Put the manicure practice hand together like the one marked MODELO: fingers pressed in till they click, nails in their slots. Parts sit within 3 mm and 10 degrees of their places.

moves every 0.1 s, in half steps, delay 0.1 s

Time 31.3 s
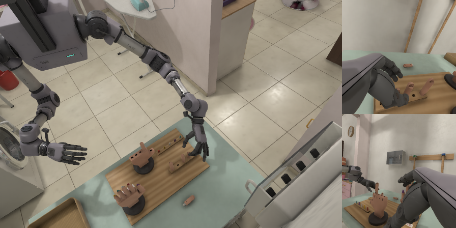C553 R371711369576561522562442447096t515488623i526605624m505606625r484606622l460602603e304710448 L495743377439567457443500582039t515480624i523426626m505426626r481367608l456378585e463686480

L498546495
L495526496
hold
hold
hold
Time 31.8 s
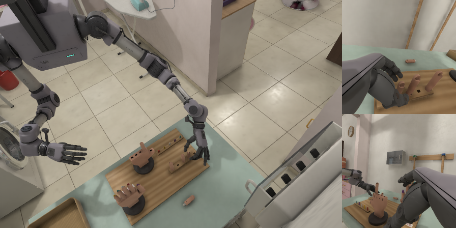C553 R371711369576561522562442447096t515488623i526605624m505606625r484606622l460602603e304710447 L495751376439567457443500582039t515480624i523426626m505426626r481367608l456378585e460688472

hold
hold
Lt500491500i499512500m500513500
Lt500480500i499509501m500511502
Li499510501m500512501
Li499511499m500510499
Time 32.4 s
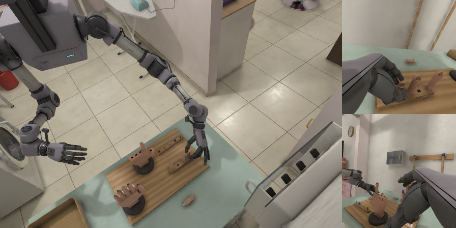C553 R371711369576561522562442447096t515488623i526605624m505606625r484606622l460602603e304710447 L495751376439567458443500582017t515468625i522435627m505436627r481367608l456378585e460688472

Lt500495499m500510497
Lt501490497i499509498m500513495
Lt501486495i499511496
Lt501484494i499513495
Lt501481493i499514494
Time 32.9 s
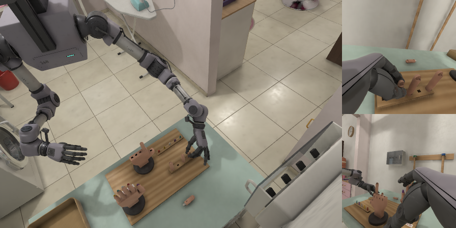C553 R371711369576561522562442447096t515488623i526605624m505606625r484606622l460602603e304710447 L495751376439567458443500582009t514467625i521444626m505442627r481367608l456378585e460688472

Lt502476492i499514494
Lt504472490i499514494
hold
L500496500
L500480500
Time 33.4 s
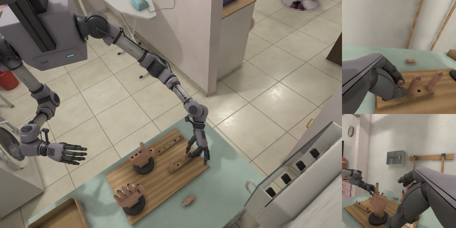C553 R371711369576561522562442447096t515488623i526605624m505606625r484606622l460602603e304710447 L495751376439567458443500582008t514466625i521445625m505442627r481367608l456378585e460688472

L494462498
L469450491
L442446484501500498500
L424446480
L420448478500502500500
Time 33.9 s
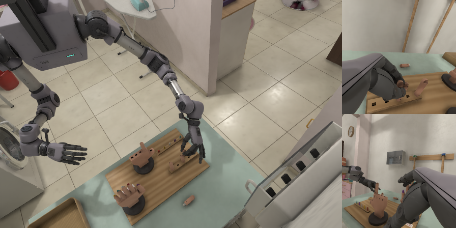C553 R371711369576561522562442447096t515488623i526605624m505606625r484606622l460602603e304710447 L487739374440568458443500582008t514466625i521445625m505441627r481367608l456378585e460688481

L417446475
L419446478500502500500
L417446477
L419450478
L416450474500502500500
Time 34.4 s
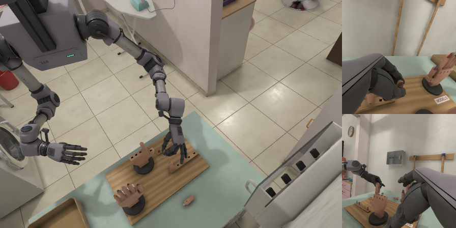C553 R371711369576561522562442447096t515488623i526605624m505606625r484606622l460602603e304710447 L465725368440569459444500583008t514466625i521445625m505441627r481367608l456378585e453694486

L414454474501502498500
L410458472
L411466475503502499500
L410470477
L418476480
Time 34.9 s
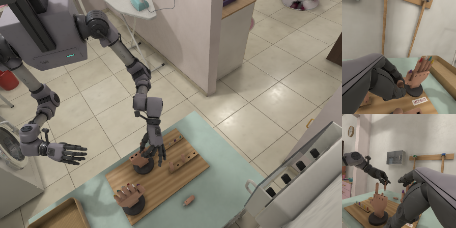C553 R371711369576561522562442447096t515488623i526605624m505606625r484606622l460602603e304710447 L442714362441570460444500583008t514466625i521445625m505441627r481367608l456378585e435704478

L437494497
L459512517
L473522526
L479522526
L488512515
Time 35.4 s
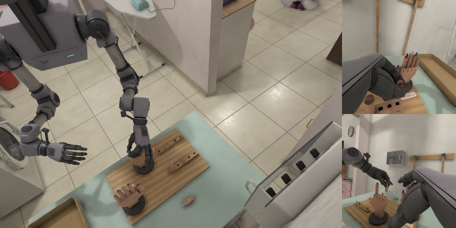C553 R371711369576561522562442447096t515488623i526605624m505606625r484606622l460602603e304710447 L428715364441570460445500583008t514466625i521445625m505441627r481367608l456378585e417710475

L498504506
hold
L500500500
hold
L498502499502498494500
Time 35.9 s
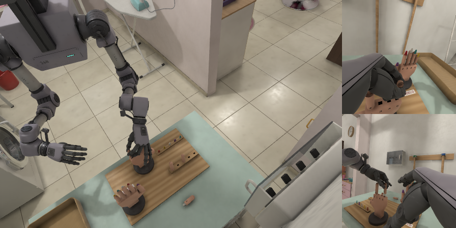C553 R371711369576561522562442447096t515488623i526605624m505606625r484606622l460602603e304710447 L428716365440570461445500583008t514466625i521445625m505441627r481367608l456378585e415710477

L497504501502494490500
L494504500502494488500
L495504502504494491500
L497500501502496494500
L500502500
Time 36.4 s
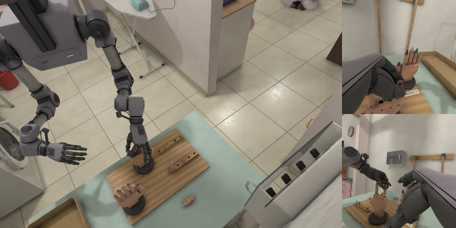C553 R371711369576561522562442447096t515488623i526605624m505606625r484606622l460602603e304710447 L427717365448575460441503581008t514466625i521445625m505441627r481367608l456378585e408711475

L500508500
L500514500
L500512500
hold
hold
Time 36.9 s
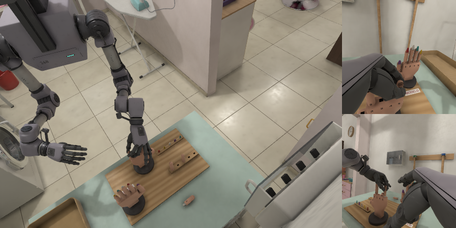C553 R371711369576561522562442447096t515488623i526605624m505606625r484606622l460602603e304710447 L427719365448576460441503581008t514466625i521445625m505441627r481367608l456378585e406711476

hold
L499510502
L499522504
L496528505
L495532507
L495532509t501491498i500502500
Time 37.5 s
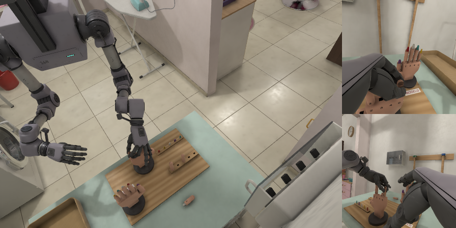C553 R371710369576561522562442447096t515488623i526605624m505606625r484606622l460602603e304710447 L427721365449575459441504581007t515465625i521444625m505441627r481367608l456378585e406711477

L495530509t502483494
Lt501480493i500504499
L495516507t498478492i499507498
L497508503t496476490i499510496
L500502500t495474489i499511495
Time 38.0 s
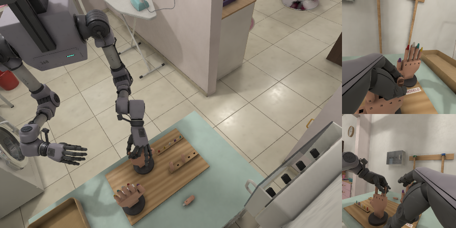C553 R371711369576561522562442447096t515488623i526605624m505606625r484606622l460602603e304710447 L427723366449575458441504581007t517464625i521443627m505440627r481367608l456378585e405711478

L500500500
hold
L502502501t500497500
Lt502492498
Lt501504499i501493500m500494500
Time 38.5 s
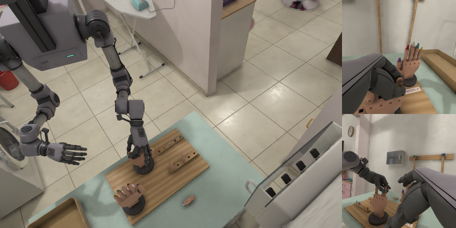C553 R371711369576561522562442447096t515488623i526605624m505606625r484606622l460602603e304710447 L427722365449576459441503581007t515464625i521444626m505440627r481367608l456378585e405711477

Lt500519498i501490500m500488500
Lt501517496m500489499
Lt500518497i501489499m500487499
Lt499505500i501489500m500494500
Lt498499502i501493501m500498500
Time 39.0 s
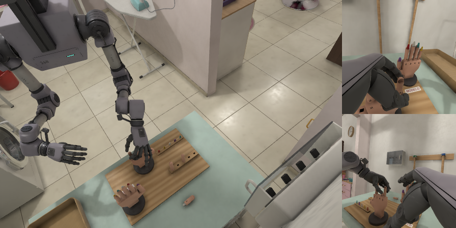C553 R371711369576561522562442447096t515488623i526605624m505606625r484606622l460602603e304710447 L427723366448576460441503581037t517483622i522433625m505428626r481367608l456378585e406711477

Lt499495502
Lm500501499
hold
hold
hold
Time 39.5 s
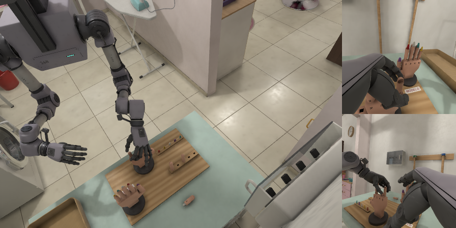C553 R371711369576561522562442447096t515488623i526605624m505606625r484606622l460602603e304710447 L427723366448576460441503581039t515480624i523426626m505426625r481367608l456378585e406711477

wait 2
L514486509
L529472520
L550472532
L564480541499500502500
L574498547499502504500
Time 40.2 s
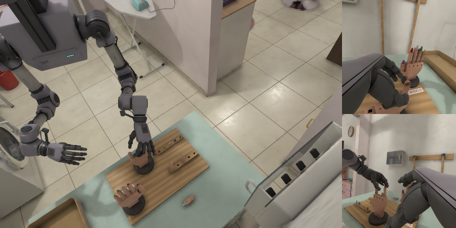C553 R371711369576561522562442447096t515488623i526605624m505606625r484606622l460602603e304710447 L433718369449576459441503581039t515480624i523426626m505426625r481367608l456378585e416710482

L582520550499502504500
L587532541498500506500
L589536531498500506500
L593538514498500506500
L595540497498500506500
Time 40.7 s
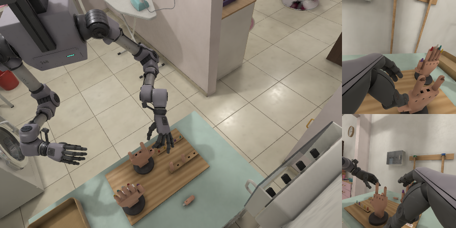C553 R371711369576561522562442447096t515488623i526605624m505606625r484606622l460602603e304710447 L454723381445573459442502581039t515480624i523426626m505426625r481367608l456378585e449694501

L594542482498500506500
L589540474496500505500
L590542470499500504500
L586542471499502504500
L563544475499502504500
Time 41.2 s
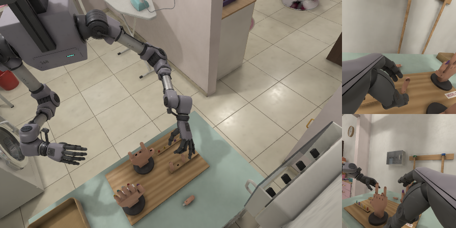C553 R371711369576561522562442447096t515488623i526605624m505606625r484606622l460602603e304710448 L479734376441569458442500582039t515480624i523426626m505426625r481367608l456378585e459689490

L538546480499500502500
L513548488
L498540493
L496524499
L498508499
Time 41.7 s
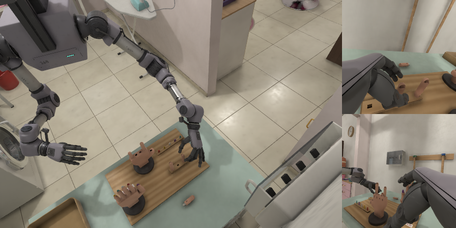C553 R371711369576561522562442447096t515488623i526605624m505606625r484606622l460602603e304710448 L488745371439567458443500582039t515480624i523426626m505426625r481367608l456378585e458690475

hold
L500500500
Lt500493500i499506499m500507500
Lt500480500i499509501m500510502
Li499509501m500510502
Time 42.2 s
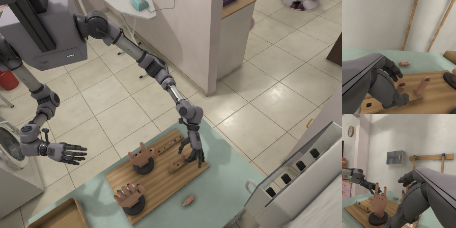C553 R371711369576561522562442447096t515488623i526605624m505606625r484606622l460602603e304710447 L488746371439567458443500582036t515479624i523428626m505428625r481367608l456378585e458691475

Lt500488500i499510500m500512500
Lt500495500i499512499m500513498
Lt501490497i499512498m500515495
Lt502482494i499513497m500517493
Lt501480493i499515495m500518491
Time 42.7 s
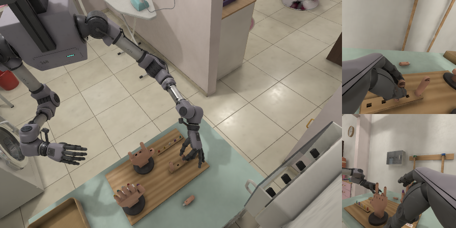C553 R371711369576561522562442447096t515488623i526605624m505606625r484606622l460602603e304710447 L488746371439567458443500582012t514468626i521441627m505441628r481367608l456378585e458691475

Lt501477493m500519490
Lt502473491m500518490
Lt503469489
hold
hold
L498482499
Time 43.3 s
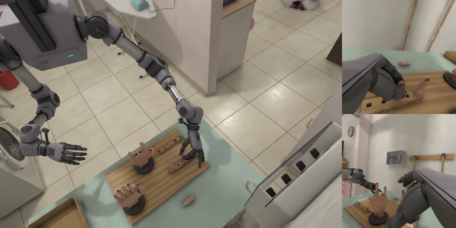C553 R371711369576561522562442447096t515488623i526605624m505606625r484606622l460602603e304710447 L488746371439567458443500582010t514469626i521445626m505443627r481367608l456378585e458691475

L494460500
L475444497
L451438494
L433436492500502500500
L425434489501502498500
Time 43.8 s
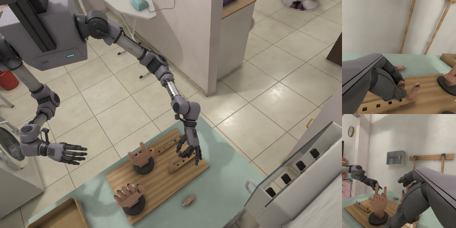C553 R371711369576561522562442447096t515488623i526605624m505606625r484606622l460602603e304710447 L483736371440568458443500582010t514469626i521445626m505443627r481367608l456378585e458690482

L423434488
L421438489500502500500
L419444489500502500500
L415450487500502500500
L411458488503502499500
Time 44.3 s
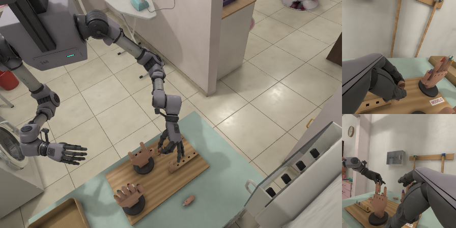C553 R371711369576561522562442447096t515488623i526605624m505606625r484606622l460602603e304710447 L462719368440569459444500583010t514469626i521445626m505443627r481367608l456378585e452694487

L406464488
L409468487501502498500
L418476490
L442494501
L463512514500502500500
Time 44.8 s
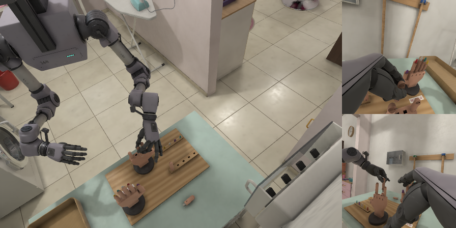C553 R371711369576561522562442447096t515488623i526605624m505606625r484606622l460602603e304710447 L439710365441570460444500583010t514469626i521445626m505443627r481367608l456378585e432706479

L484514513
L496506505
hold
hold
L496504505500504500500
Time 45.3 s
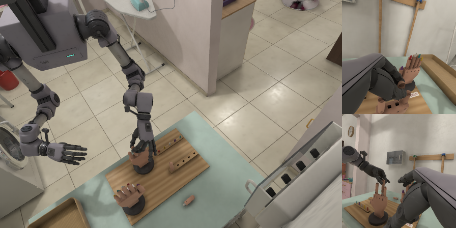C553 R371711369576561522562442447096t515488623i526605624m505606625r484606622l460602603e304710447 L434711367441570461445500583010t514469626i521445626m505443627r481367608l456378585e426708480

L491506507
L493504506
L497502503
L500508500500502500500
L500514500
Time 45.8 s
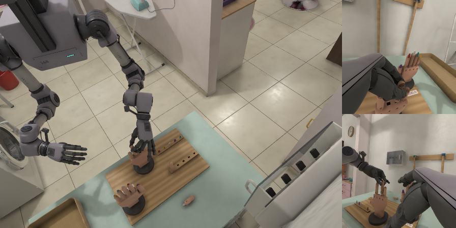C553 R371711369576561522562442447096t515488623i526605624m505606625r484606622l460602603e304710447 L432712368440570462446500584010t514469626i521445626m505443627r481367608l456378585e425708482

L500512500
hold
hold
hold
L499510502
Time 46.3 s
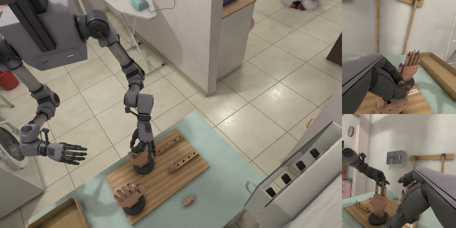C553 R371711369576561522562442447096t515488623i526605624m505606625r484606622l460602603e304710447 L432714368440570462447500585010t514469626i521445626m505443627r481367608l456378585e425708482

L499522504
L496528505
L495532507
L495532509
hold
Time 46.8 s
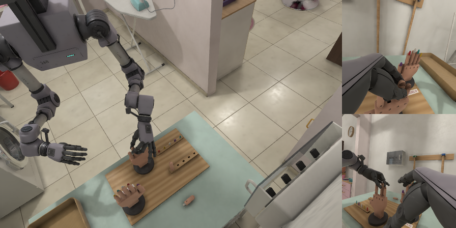C553 R372710368576561522562442447096t515488623i526605624m505606625r484606622l460602603e304710447 L432717368440570461447502585010t515469626i521445626m505444626r481367608l456378585e424708484

hold
hold
L496520505
L499512504
L499512504
hold
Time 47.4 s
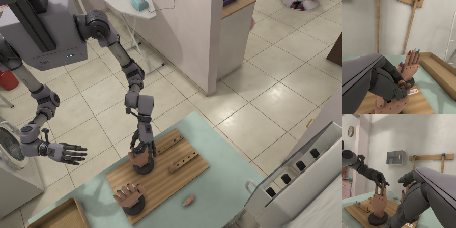C553 R371711369576561522562442447096t515488623i526605624m505606625r484606622l460602603e304710447 L432717368440570462447501585010t515469626i521445626m505444626r481367608l456378585e424708483

L499512504
hold
Lt499504500i500495501m500500499
Lt500524498i501490501m500490499
Lt501523497m500490499
Lt501519496i501490500m500490498
Lt499502499i501490499m500487500
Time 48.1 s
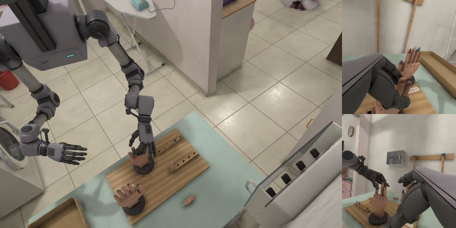C553 R371711369576561522562442447096t515488623i526605624m505606625r484606622l460602603e304710447 L432718369440570462447500585039t515489624i522435627m505434625r481367608l456378585e424708483

Lt499493501m500492501
Lt500490501
Lt500492501m500501501
Li500499499m500501500
hold
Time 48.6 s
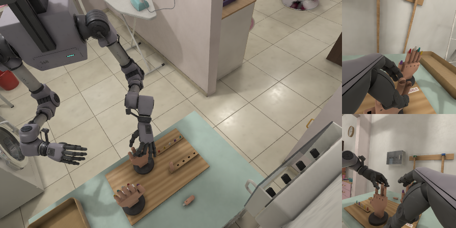C553 R371711369576561522562442447096t515488623i526605624m505606625r484606622l460602603e304710447 L432718369440570462447500585041t515482624i523427626m505426625r481367608l456378585e424708483

hold
Lt500499500
hold
L502498501
L512488509
L527476519
L548474531
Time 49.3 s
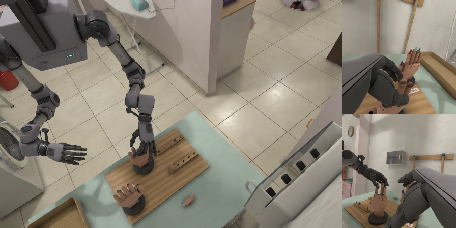C553 R371711369576561522562442447096t515488623i526605624m505606625r484606622l460602603e304710447 L434716370440570462447501585039t515480625i523426625m505426625r481367608l456378585e426708484

L562484539
L572510542499498502500
L576536537499498504500
L578552515499498504500
L579556489
